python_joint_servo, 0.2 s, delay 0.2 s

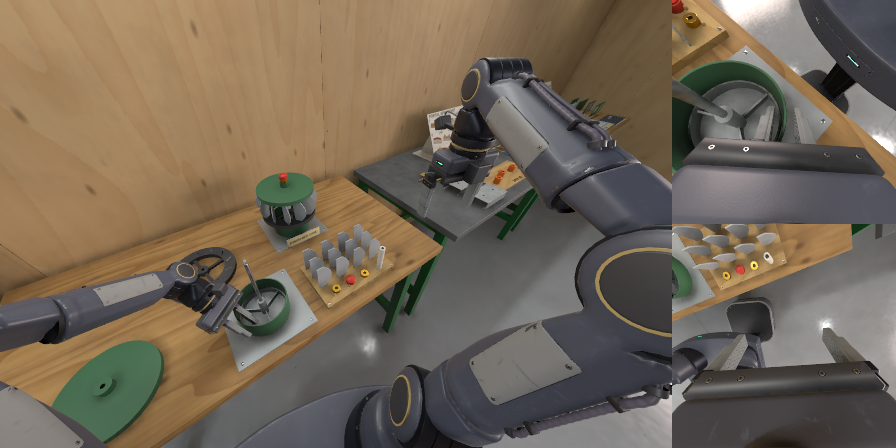R joints 33 -3 23 73 -19 105 -16, 335 -389 382, 0 0 -100, 0 -100 0, 110. L joints 20 43 26 100 -1 63 -119, 390 97 52, -39 -55 -74, -81 59 -1, 26. Torso joints 504. Base. Camera 51 -30 673, 70 -26 -66, -35 -94 0
right.servo_j([0.575, -0.057, 0.401, 1.276, -0.333, 1.840, -0.274])
right.gripper.move(0.110)
left.servo_j([0.354, 0.743, 0.446, 1.752, -0.009, 1.105, -2.072])
left.gripper.move(0.026)
torso.move(0.504)
base.move(0.000, 0.000, 0.000)

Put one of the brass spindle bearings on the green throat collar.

right.servo_j([0.556, -0.140, 0.403, 1.558, -0.274, 1.541, -0.124])
right.gripper.move(0.063)
left.servo_j([0.404, 0.556, 0.442, 1.708, 0.028, 1.218, -2.000])
